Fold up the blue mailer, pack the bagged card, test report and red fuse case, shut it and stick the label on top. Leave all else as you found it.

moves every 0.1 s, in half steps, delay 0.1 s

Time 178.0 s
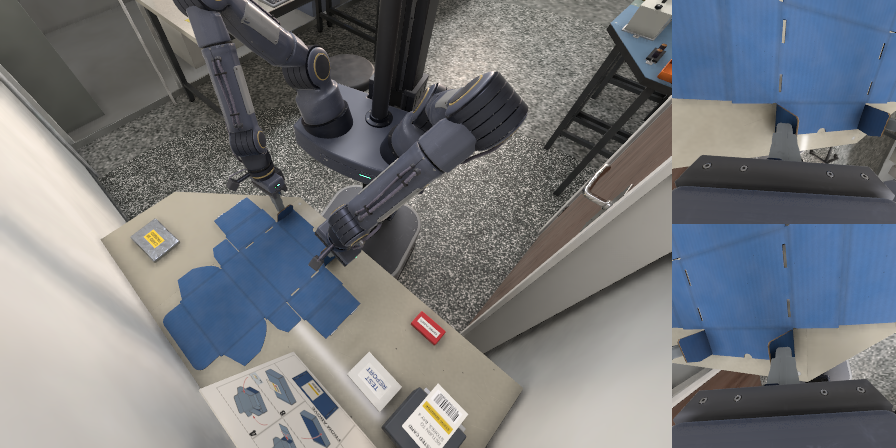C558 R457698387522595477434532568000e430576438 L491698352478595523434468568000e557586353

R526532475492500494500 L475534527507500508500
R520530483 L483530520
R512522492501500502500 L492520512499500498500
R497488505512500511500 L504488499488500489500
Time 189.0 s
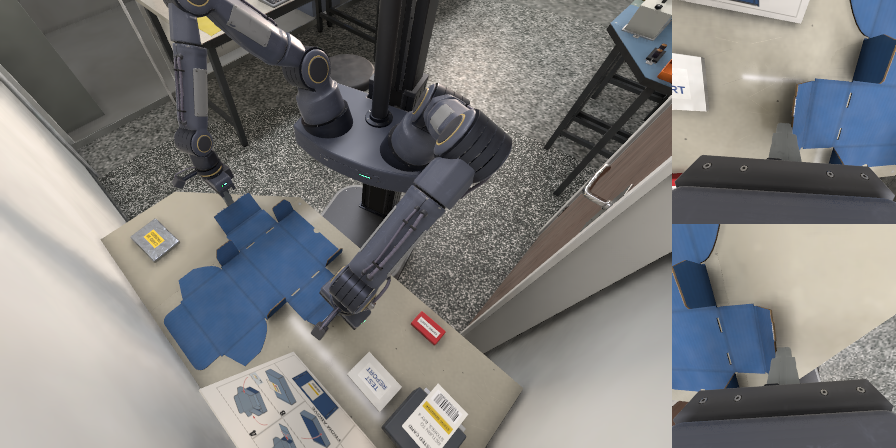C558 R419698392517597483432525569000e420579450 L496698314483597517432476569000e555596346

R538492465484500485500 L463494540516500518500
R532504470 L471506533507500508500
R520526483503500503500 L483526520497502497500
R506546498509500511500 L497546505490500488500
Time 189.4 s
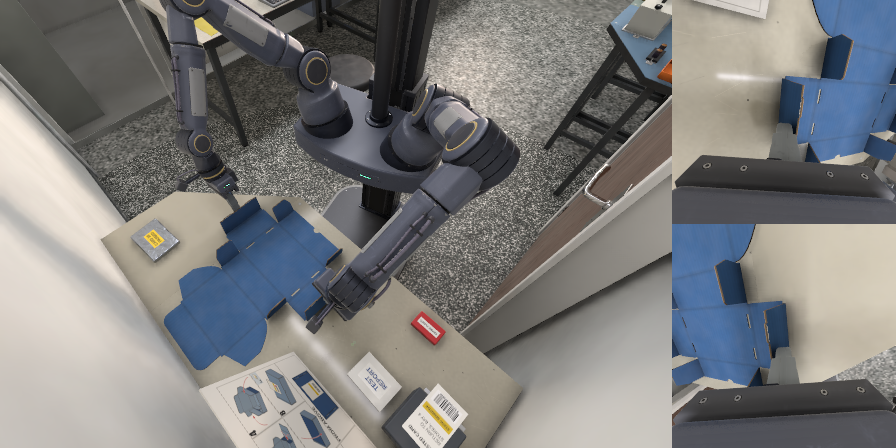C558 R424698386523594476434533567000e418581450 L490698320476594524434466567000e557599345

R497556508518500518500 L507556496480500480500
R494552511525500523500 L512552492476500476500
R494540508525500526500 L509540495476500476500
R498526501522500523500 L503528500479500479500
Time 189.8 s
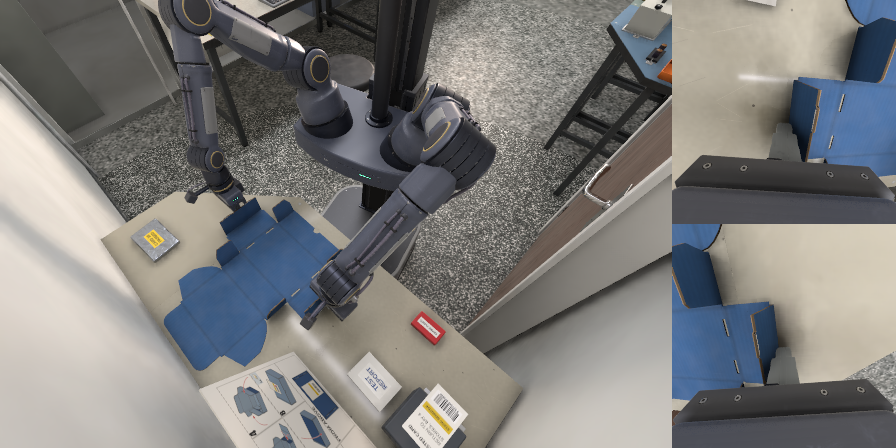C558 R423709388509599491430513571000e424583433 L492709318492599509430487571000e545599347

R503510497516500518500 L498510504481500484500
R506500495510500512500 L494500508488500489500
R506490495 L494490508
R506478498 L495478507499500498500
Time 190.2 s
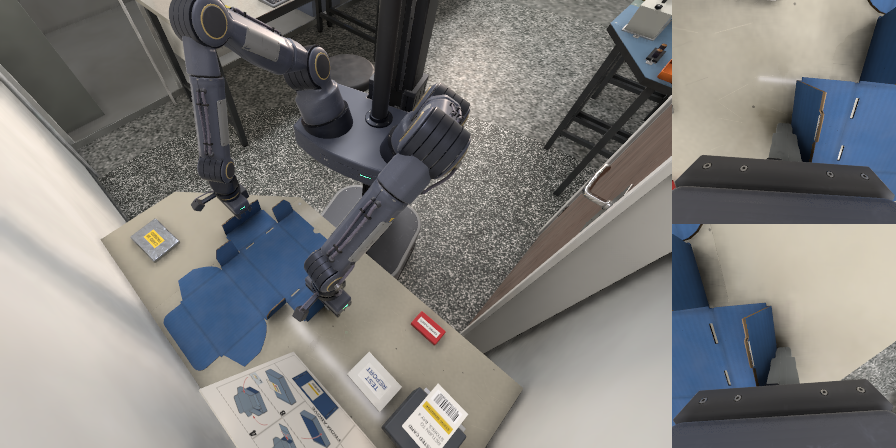C558 R423710387500600500430500571000e431583425 L491710319500600500430500571000e539597350

R509464495 L492464509
R512454490 L489454515
R521450482 L480450523
R529450472 L472452529
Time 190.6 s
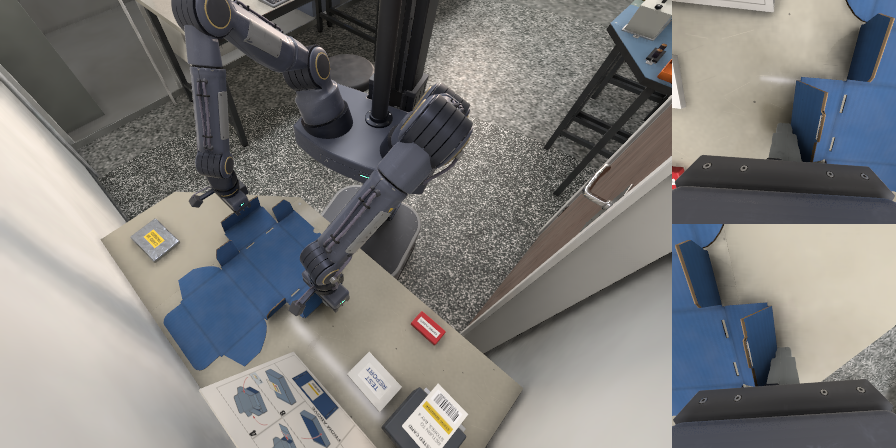C558 R425703386500600500430500571000e434579428 L490703320500600500430501571000e539593352

R537460466 L463460537
R541472459 L458472544
R547484454 L452484549
R540494460 L461494541
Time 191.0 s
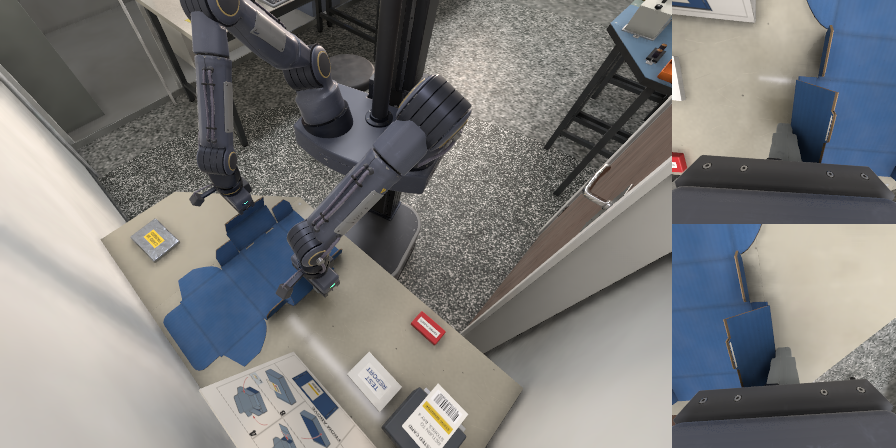C558 R431695380500600500430500571000e438575429 L484695327500600500430500571000e538588357

R498488504 L503486497
R458476547 L546476458
R435456569 L569456436
R440434565 L564434440
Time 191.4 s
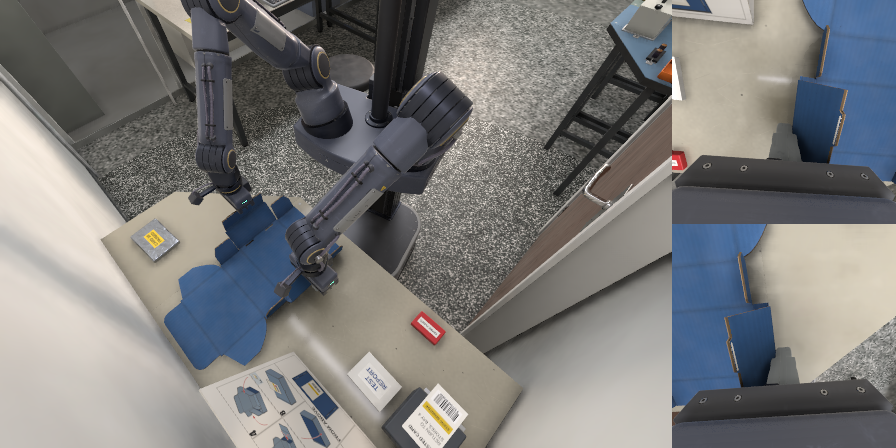C558 R428692382500600500430500571000e439574430 L486692324500600500430500571000e538587357

R461410541 L540410460
R489402518500496500500 L512402490500504500500
R526428506497472500500 L474428525498526504500
R556468507494444500540 L448468553499548508540
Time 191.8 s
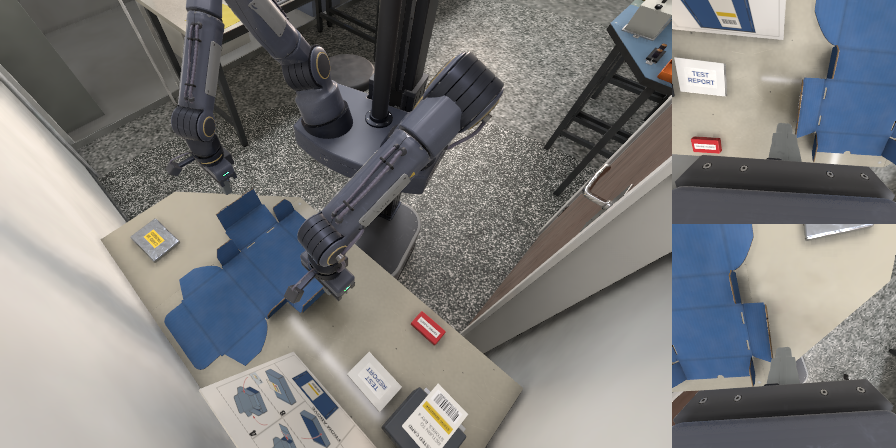C558 R422675389500600499428501569000e439567446 L492675318499600500431499573000e548581360

R574490510493428501540 L434492567501560510540
R576494509491426502540 L431496567501562510540
R577498507490426501540 L432506569501564510540
R576504503492426499540 L431516567499564511540e480520486
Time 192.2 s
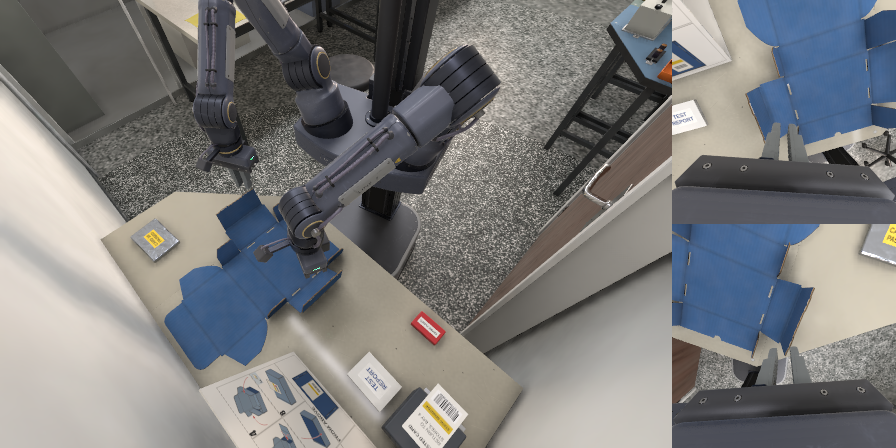C558 R437672391501600494404503527024e441563454 L479673331493600502468496595017e546579361

R571516497492428499540 L433524563500562513540
R567530492492428499540 L434528562500562513540
R554548493492426499540 L434532565499562511537
R537558494492428499529 L437532562501560510500
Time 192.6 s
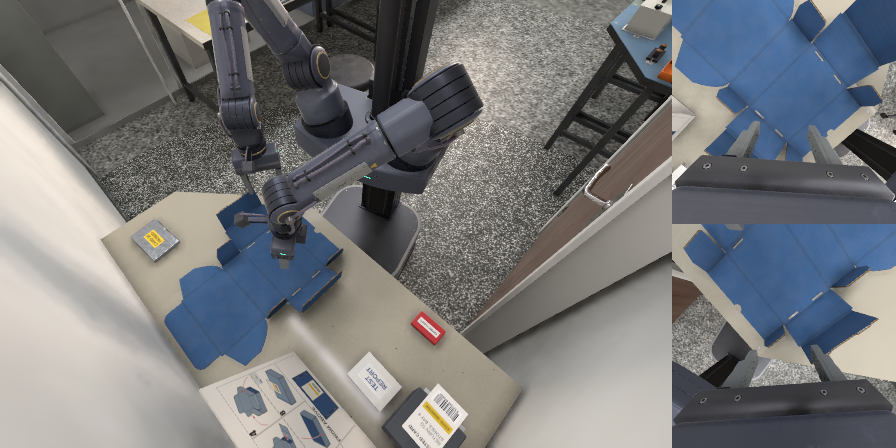C558 R451677390506599490403503475082e441564453 L465678344487599507512495599075e541584358

R521566497490428501500 L443544557501562510500
R508566501490432501500 L451560547500564513500
R501542502494456500500 L463574540500562513500
R500516500 L474576531499558511500
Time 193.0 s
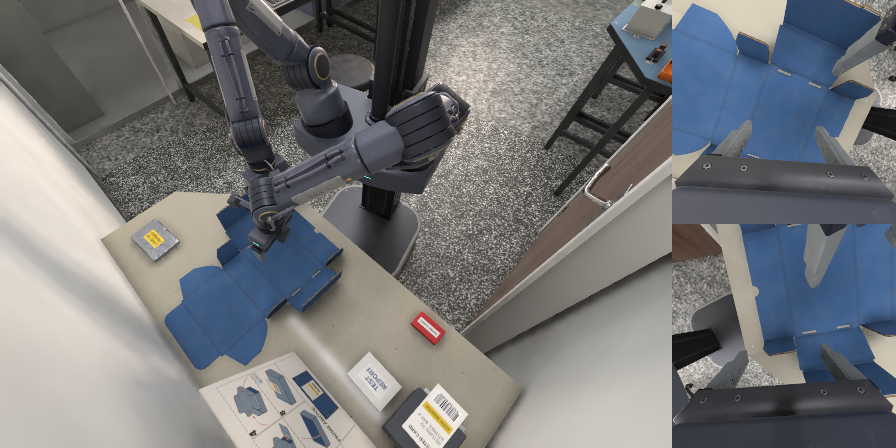C558 R454690389511599488427500432104e435570444 L454689354484598514554497584090e533593355

L487548519499536508500
R501498502500500500500 L497518508500516503500
hold
hold
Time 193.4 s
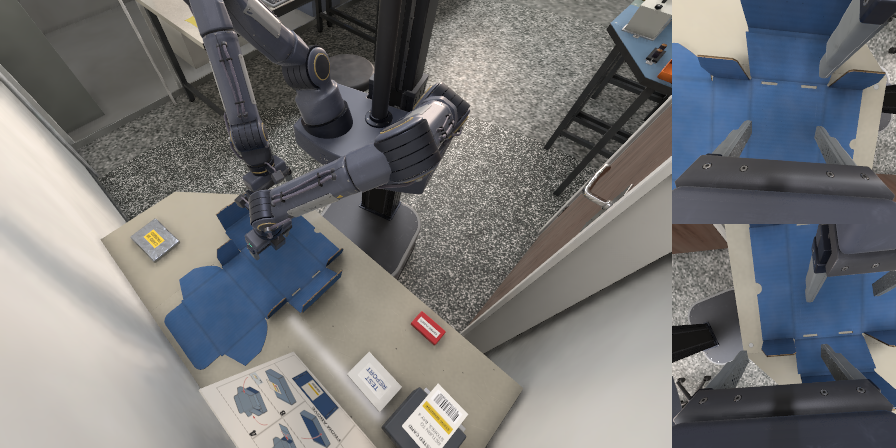C558 R454691389512599488429500430104e433571443 L451697358483597517572500570090e529602351

R503526503 L503532500
R503550503 L504562502
R503552503 L504564502
R500536500 L503538500
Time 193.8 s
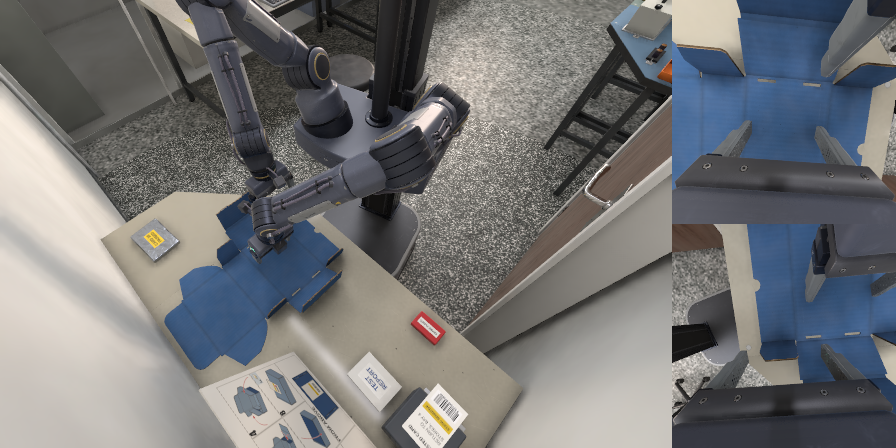C558 R454697389512599488429501430104e432574438 L451705358484597518572499570090e527605350

R500534500 L503522500
R497536497 L501516502
R493526492 L501514502
R489512491 L501518502
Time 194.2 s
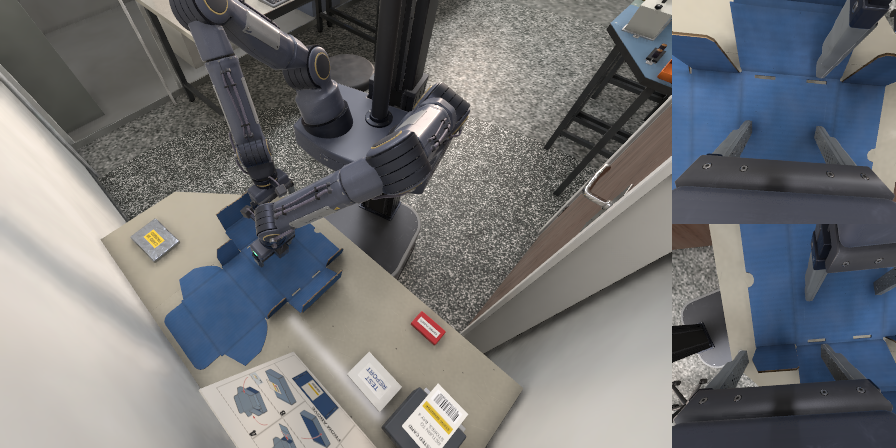C558 R454704389512599488429500430104e432578432 L451709358483597517572500570090e526608350

R488498489
R487488488
R487476485
R482466482
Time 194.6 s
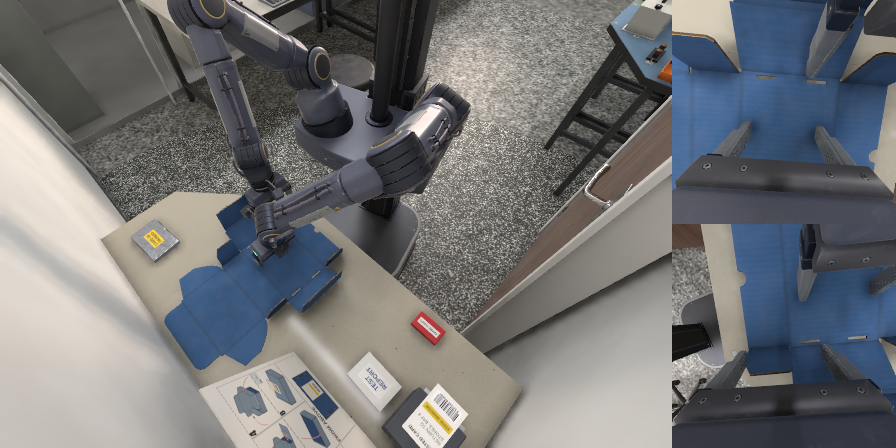C558 R452703387513599489429501430105e429579432 L451709358483597517572500570090e526608350

R476462476
R471464472
R468470469
R466478466
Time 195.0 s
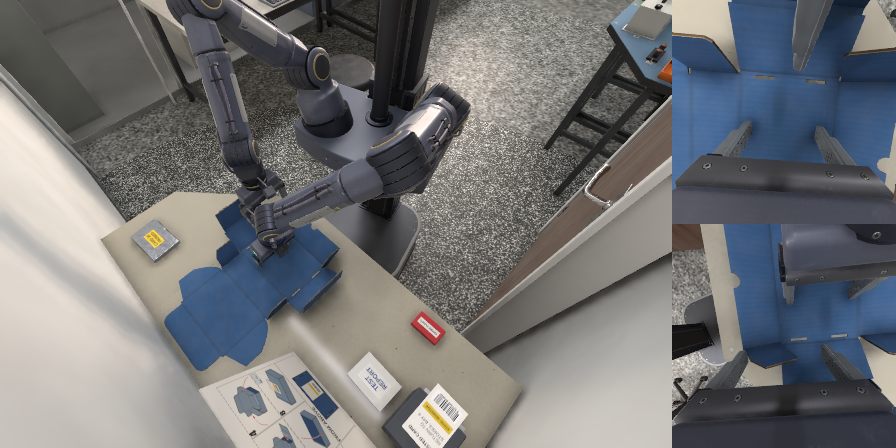C558 R448697383513599489429502429105e428578436 L451709358483597517571500570090e526608350

R463484463
R462492462
R460502463
R464510468 L503516503
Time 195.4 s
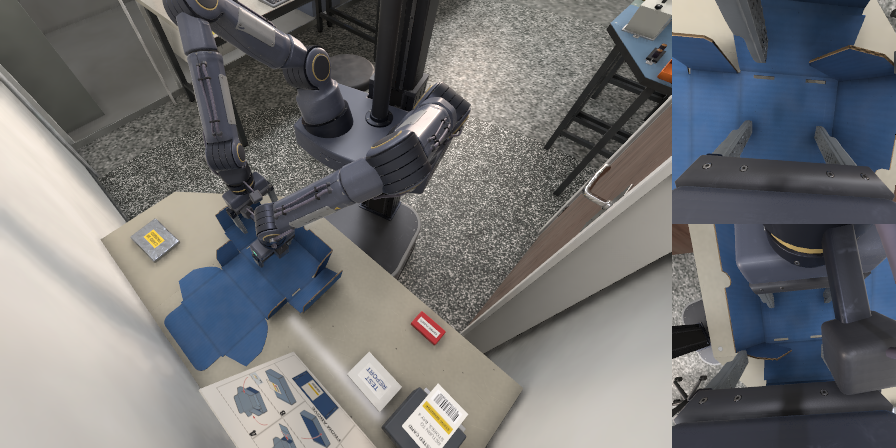C558 R442693376514598490429503429105e425580437 L451709358483597517571500570090e526608350

R475512480 L503498503
L503472503
L503432503
L507400508
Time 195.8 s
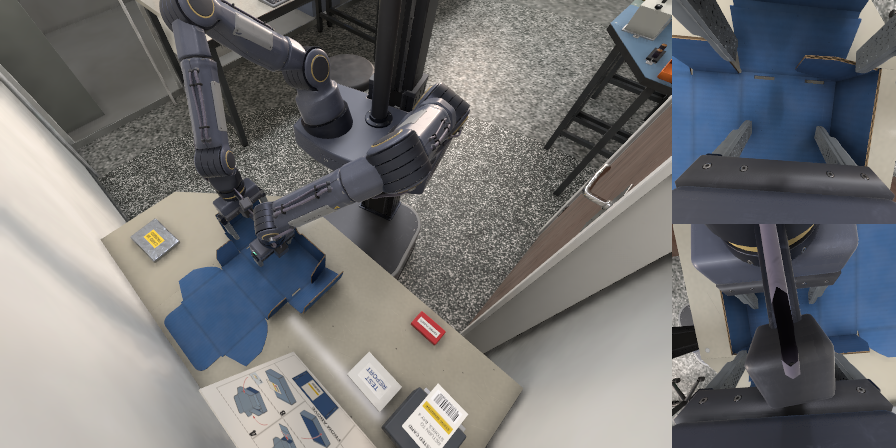C558 R438694372515598489429503430104e424582436 L451706358484597517571499570090e526607350

L517406517e538446510
Re497504497 L529428528
L544464542
L549498550
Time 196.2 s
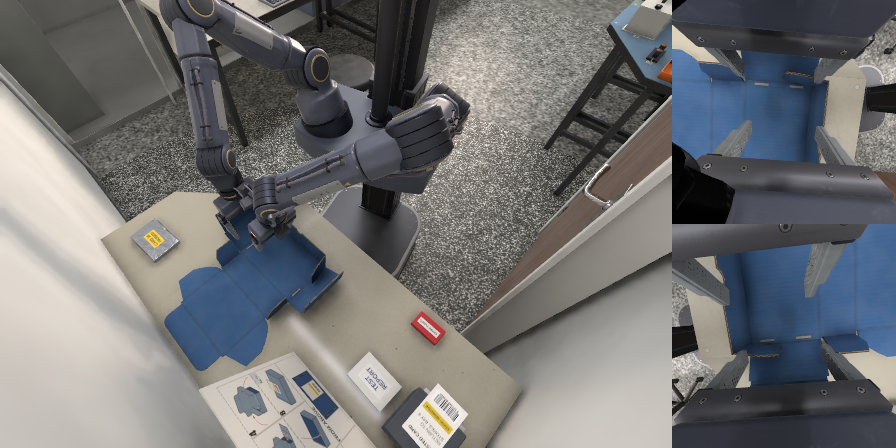C558 R438694373514598489429502430104e423582436 L455689361483597517571500570090e533596352

L536542535
L513572512
R498510501 L497584497
L491574492
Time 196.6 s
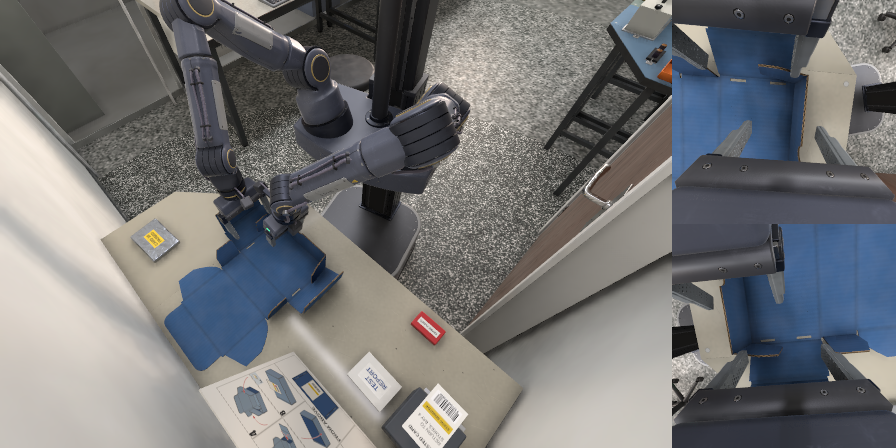C558 R438694373514598489429502430104e423582436 L461700367484597518571499570090e533597352

L492554491
L493532492
L495518494
L497516497
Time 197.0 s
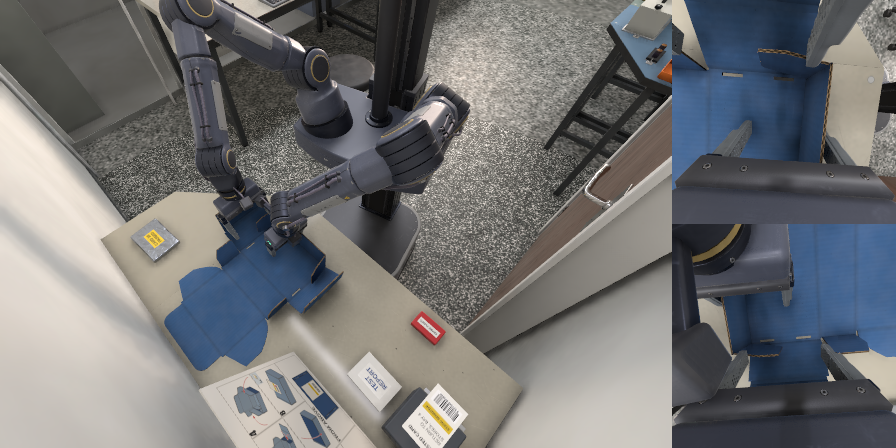C558 R438694373514598489429502430104e423583436 L459709365484597518572499570090e530602351

L499514498
L500518500
L500518500
hold
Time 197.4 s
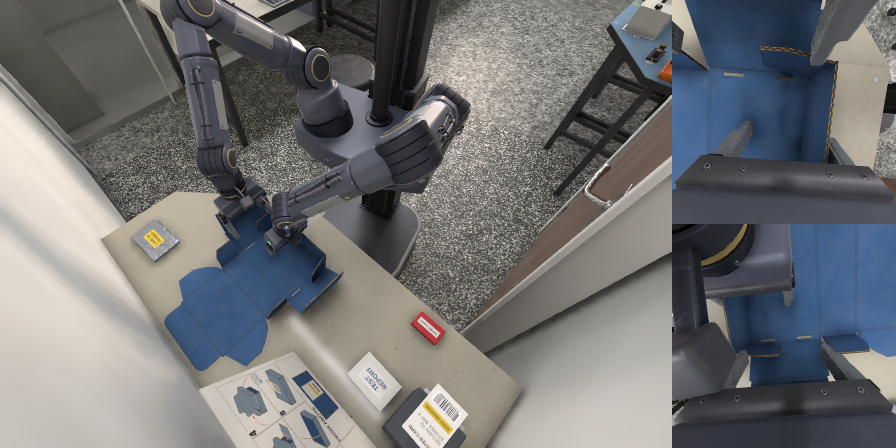C558 R438694373514598489429502430104e423583436 L459709365482597516571501570089e530603351

L500516500503500497500
hold
R497506500 L500516500
R489482491
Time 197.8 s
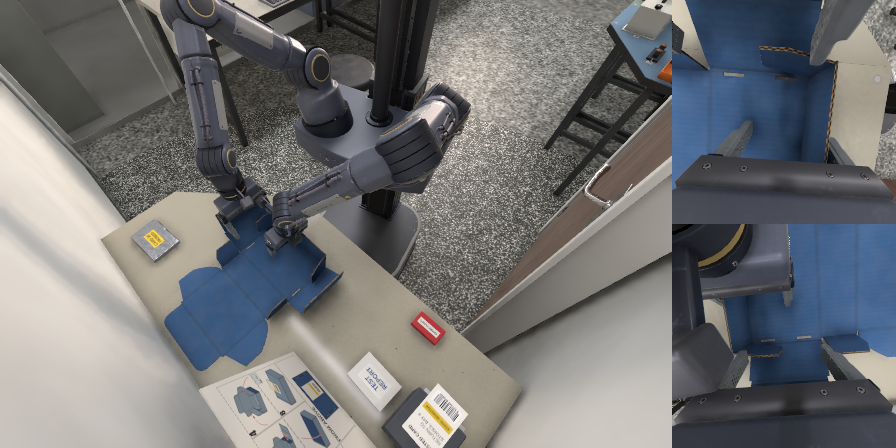C558 R438694373514598489429502430104e423583436 L459709365482597516571502570089e529602351

R477458480498498501500
R460460463503498497500
R448480449508500493500
R441500440509500492500
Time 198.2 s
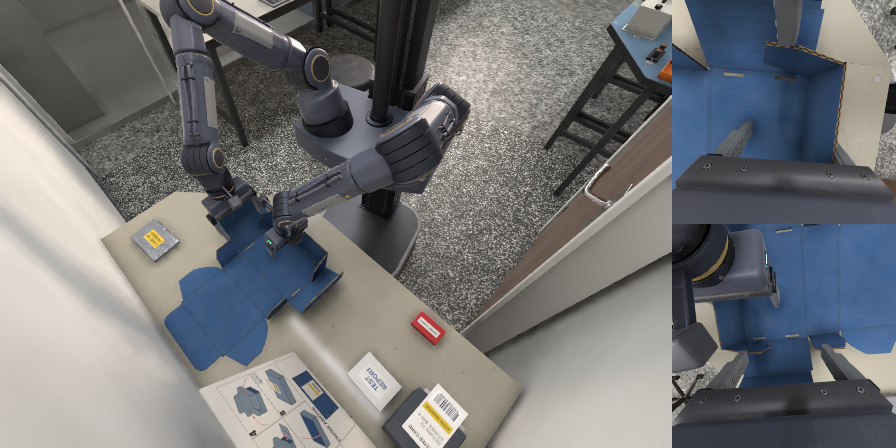C558 R431688366516598492429505429104e421585435 L459709365481597515571502570089e530602351

R442510442508500491500
R456534458506500492500
R472556474
R490556488
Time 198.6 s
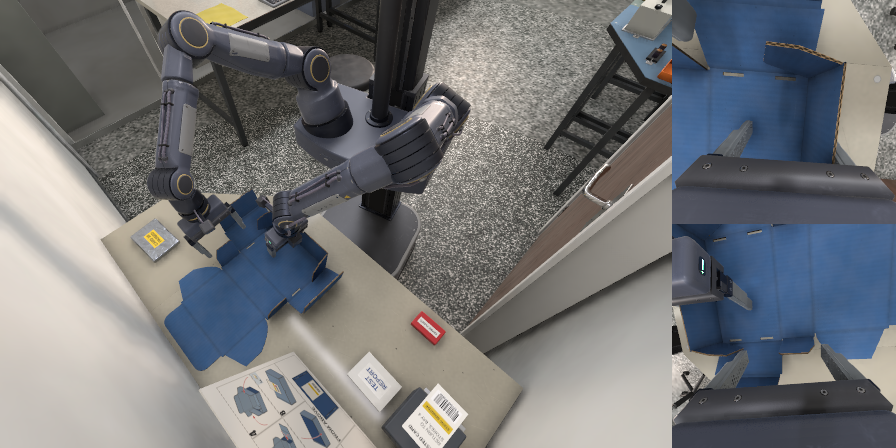C558 R422692357521598496430512430104e418595428 L459709365482597515571502570089e530602351

R499540498
R503536503
R505540506
R508528509
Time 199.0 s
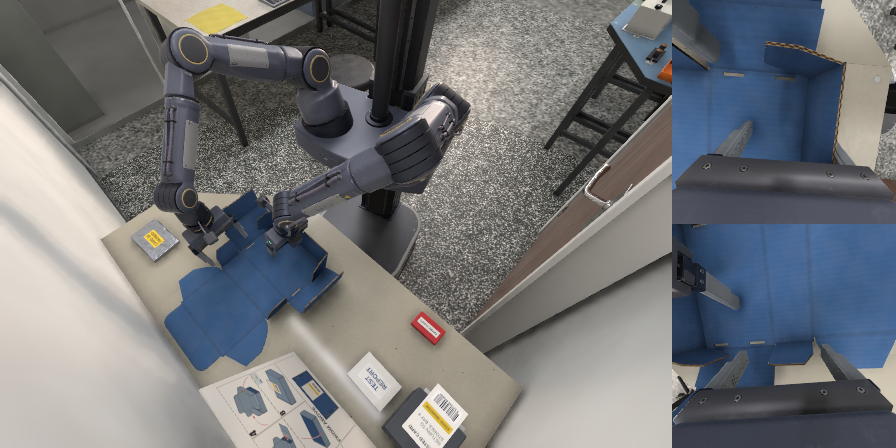C558 R422701357521598496430512430104e416601424 L459709365482597515571502570089e530602351

R510512512
R512498514
R512490514
R516476515
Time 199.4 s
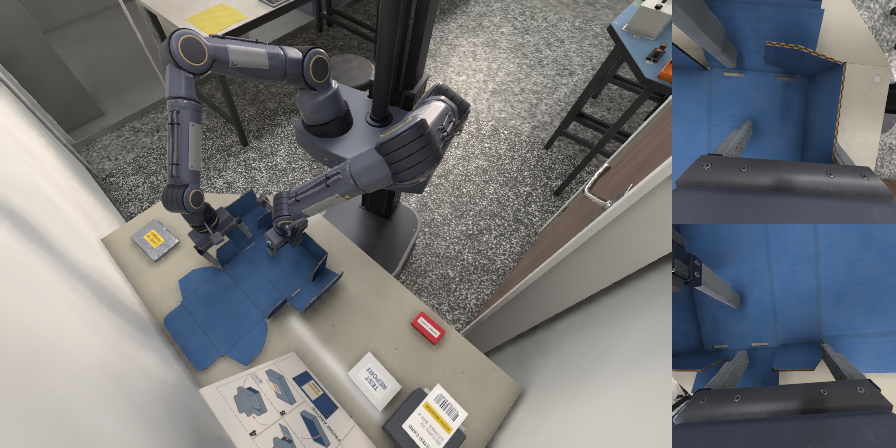C558 R423704358520598495430511430105e416601425 L459709365482597515571502570089e530602351

R520466520
R527464525
R530468529
R533472532
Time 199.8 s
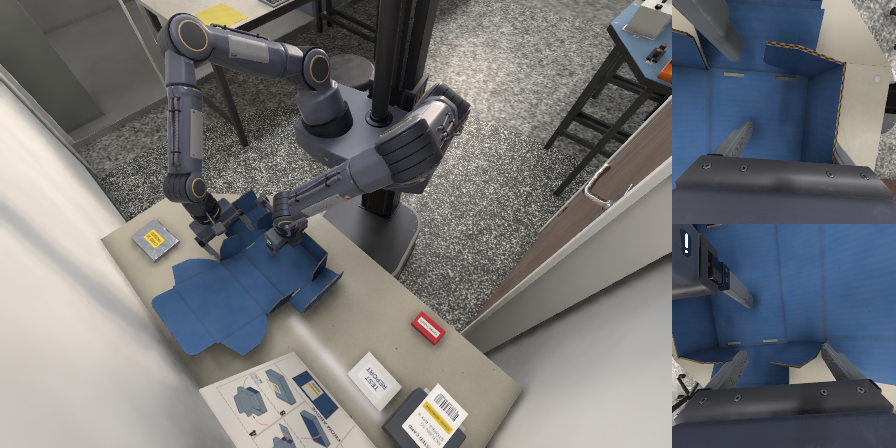C558 R426697361520598494429510430105e417595428 L459709365482597515571502570089e530602351

R534480534
R537486537
R538494538
R538502538
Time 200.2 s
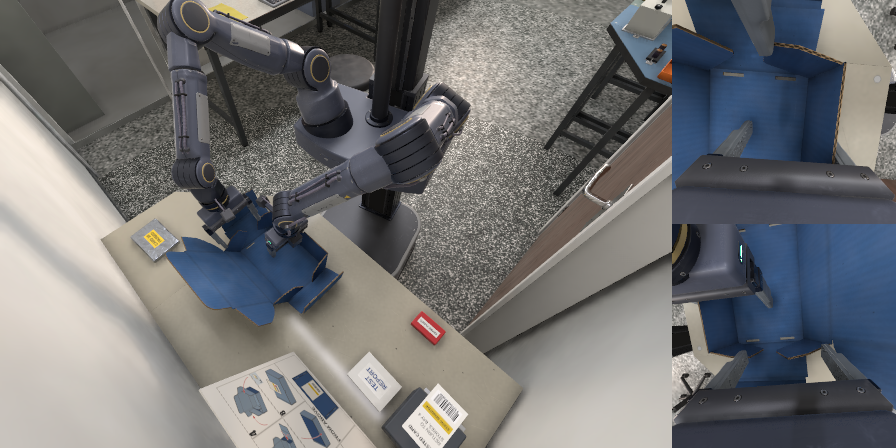C558 R433692368519598494430510430104e420587434 L459709365481597515571502570089e530602351

R535508538504500499500
R523514527495500507500
R512516516488500513500
R507514508491500511500
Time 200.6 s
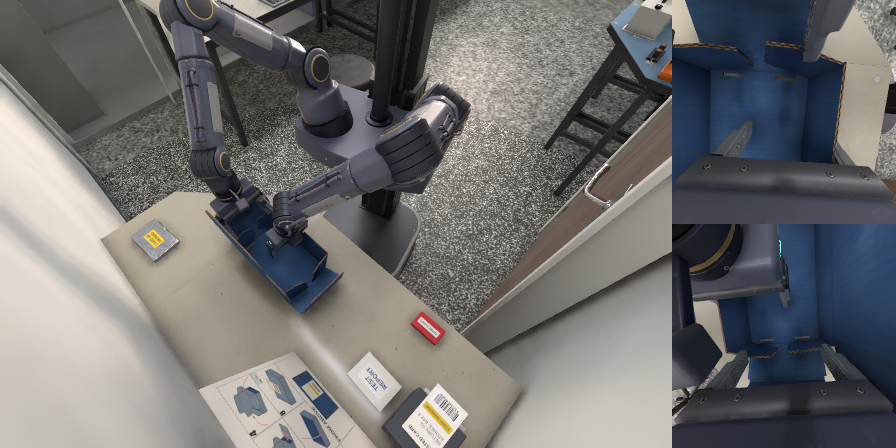C558 R437693372514598488429502429103e423582436 L459709365481597515571502570089e529602351

R508516503
R510518499
R510520499
R508520501
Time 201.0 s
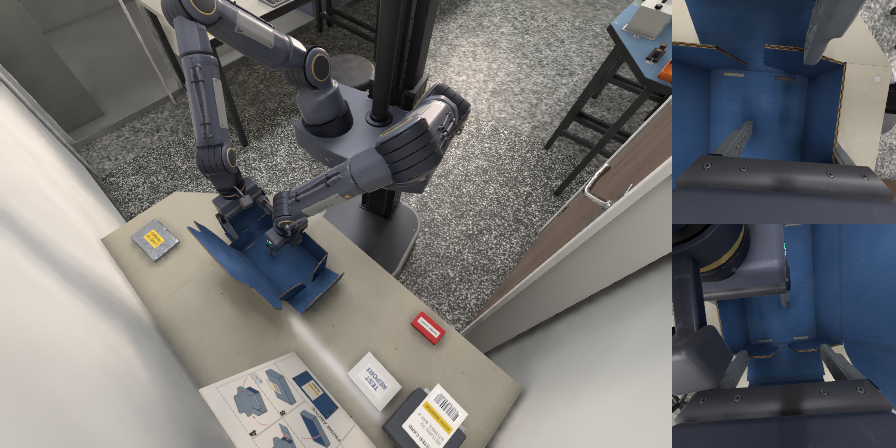C558 R438692371513598487429500429103e424582436 L459709365481597515571503570089e529602351

hold
hold
hold
hold
L507500508505498496500
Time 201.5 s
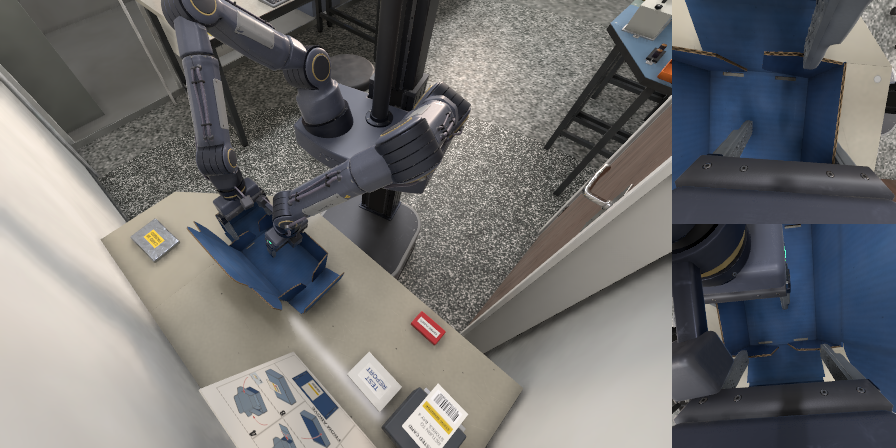C558 R438692371513598487429500429103e424582436 L459709365481597515571503570089e529602351

L510480515
L512442516
L509406511
L509390495
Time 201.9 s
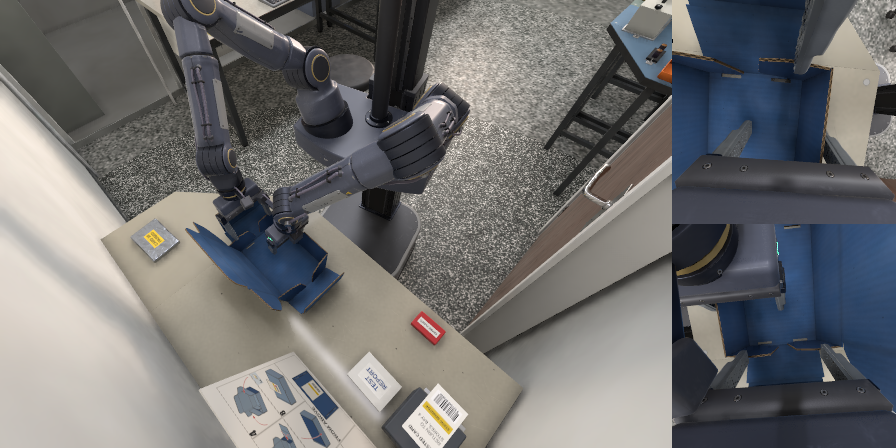C558 R438692371512598487429499429103e424581436 L460705367483597517571501571090e531599352

L511394480502496499460
L526412459507476496460
L543430442513454491460
L559454428516442488500
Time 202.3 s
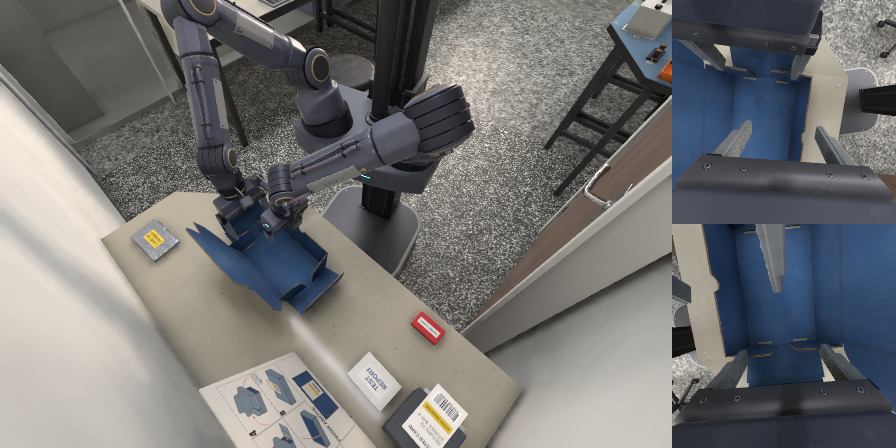C558 R438692371513598487429500429103e424581436 L463684363483597517566499575090e541588355

L566470420515440490460
L569480417515440490464
L571482417516438488500
L570484422516440488500
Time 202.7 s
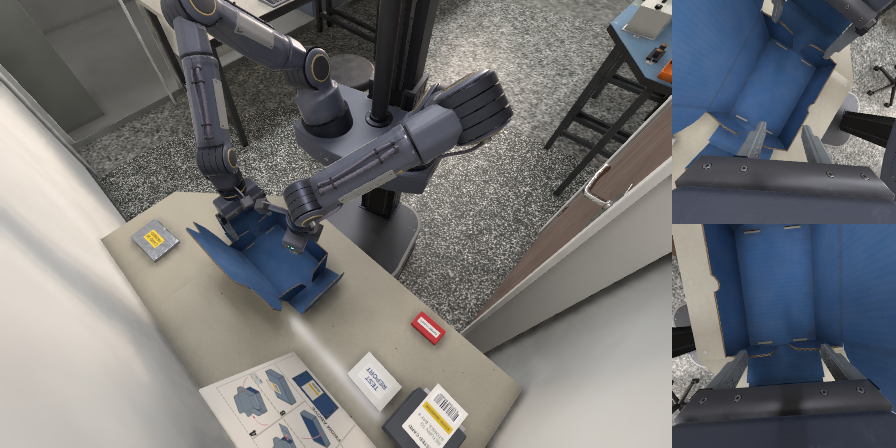C558 R438692371513598487429500429103e424581436 L475676347482596521529485594050e553584355

L574488420515440490500e543502495
L575496422515440490500e540506492
L575504425515440490500e535510491
L568526428514440488500
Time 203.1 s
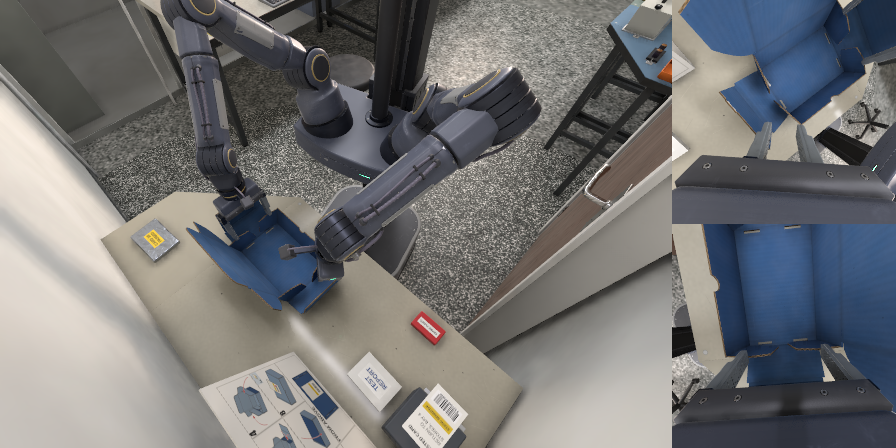C558 R438692371513598487429500429103e424581436 L490674331479595523486474595035e562584354

L558550432515440487500
L531576447516440488500
L505590466513444491500
L477598488508464493500
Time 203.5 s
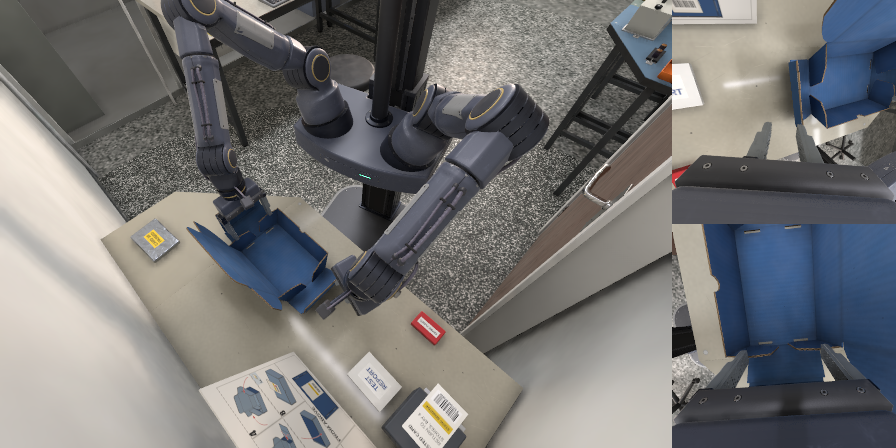C558 R438692371513598487429500429103e424582436 L501683317477594525446467577035e564590350

L460588503
L467554507500498500500
L485520505
hold
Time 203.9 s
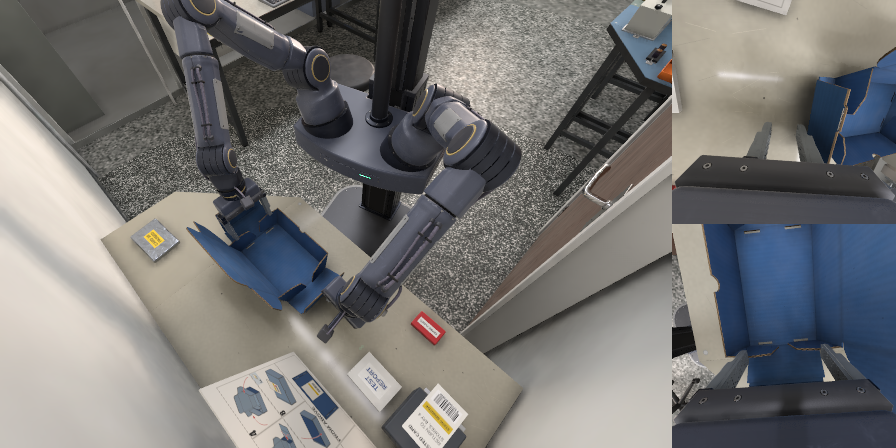C558 R438692371513598487429500429103e424581436 L495700316476594525433465566035e557600344

hold
hold
L480488523508500509500
L460478545518500518500
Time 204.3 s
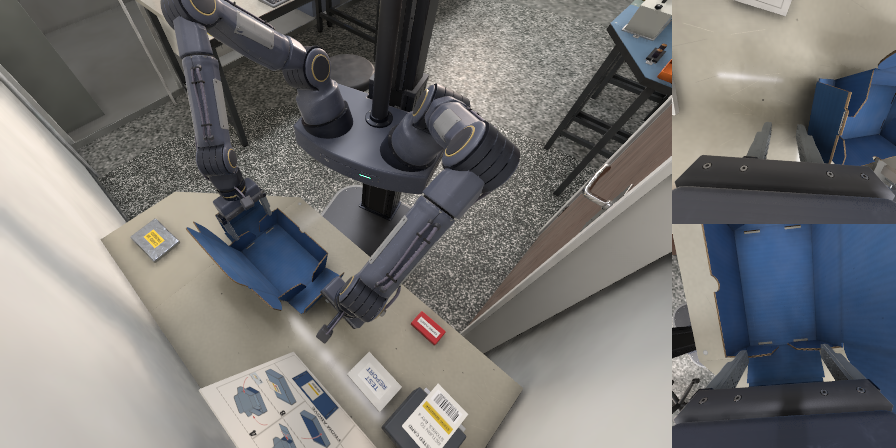C558 R438692371513598487429500429103e424582436 L495700316475594524433465566035e557600344

L449472554525500526500
R504520507501500502461 L449472554526502527500
R504520507503498503500 L449476552524502524500
R504520507505498503500 L448482553520502520500
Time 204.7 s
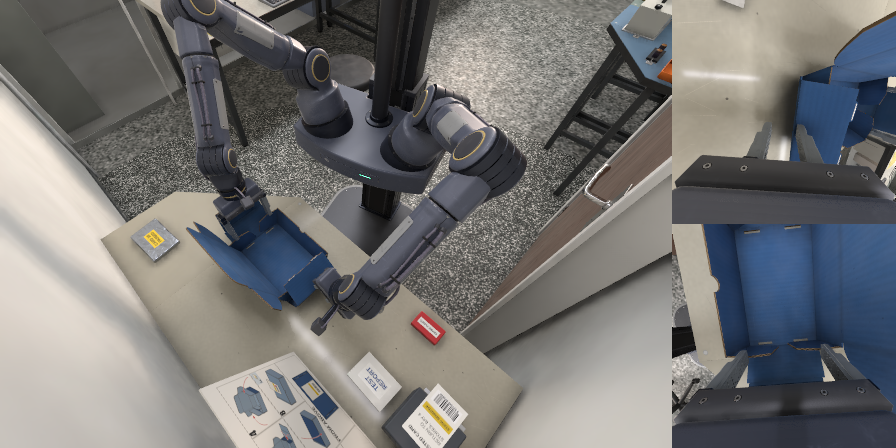C558 R438692371513598487429500429103e424581436 L487695325461584537440446559035e561602343

R505520509505500506500 L446492554512500511500
R504518507507500508500 L448500547501498504500
R504516507507500508500 L458506525473488497500
R502514506507500508500 L468514506445478492500
